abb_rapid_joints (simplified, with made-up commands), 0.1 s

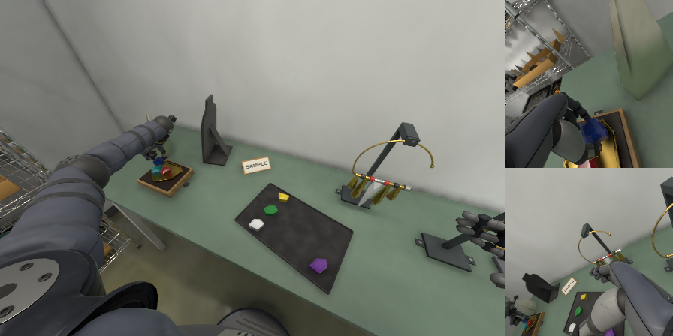R joints -33 45 65 142 -72 65 -114, 334 -279 356, 20 94 -28, 95 -26 -16, 96, tips 15 -12 123, 21 106 124, 4 106 125, -13 107 122, -28 104 102. L joints 67 55 -71 52 43 -88 101, 558 633 89, 0 0 -100, 22 -98 0, 22, tips 15 -21 125, 15 -72 126, 7 -45 66, -10 -41 59, -21 -41 53. Torso joints 833. Base. Camera 128 26 618, 68 22 -70, 31 -95 0
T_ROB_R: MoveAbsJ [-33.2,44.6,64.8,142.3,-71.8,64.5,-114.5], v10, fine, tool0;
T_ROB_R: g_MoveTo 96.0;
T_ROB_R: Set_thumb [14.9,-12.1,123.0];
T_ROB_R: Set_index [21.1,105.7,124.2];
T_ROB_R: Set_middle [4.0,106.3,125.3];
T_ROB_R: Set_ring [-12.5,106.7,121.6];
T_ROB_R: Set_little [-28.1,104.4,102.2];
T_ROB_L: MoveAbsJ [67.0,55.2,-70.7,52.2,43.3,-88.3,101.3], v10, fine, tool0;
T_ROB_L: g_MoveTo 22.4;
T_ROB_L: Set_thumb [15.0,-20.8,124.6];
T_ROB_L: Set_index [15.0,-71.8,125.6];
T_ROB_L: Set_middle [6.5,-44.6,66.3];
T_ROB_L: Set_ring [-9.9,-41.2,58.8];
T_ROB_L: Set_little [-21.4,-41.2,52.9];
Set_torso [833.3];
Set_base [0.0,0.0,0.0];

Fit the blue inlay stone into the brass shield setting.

T_ROB_R: MoveAbsJ [-33.2,44.6,64.8,142.3,-71.7,64.5,-114.5], v10, fine, tool0;
T_ROB_R: Set_thumb [14.9,-12.0,123.1];
T_ROB_L: MoveAbsJ [66.0,54.5,-70.7,51.2,43.1,-87.1,101.6], v80, fine, tool0;
T_ROB_L: g_MoveTo 7.5;
T_ROB_L: Set_thumb [15.8,-27.5,123.5];
T_ROB_L: Set_index [15.6,-65.8,124.9];
T_ROB_L: Set_middle [6.5,-44.1,66.7];
T_ROB_L: Set_ring [-10.0,-41.3,58.7];
T_ROB_L: Set_little [-21.0,-40.8,53.5];
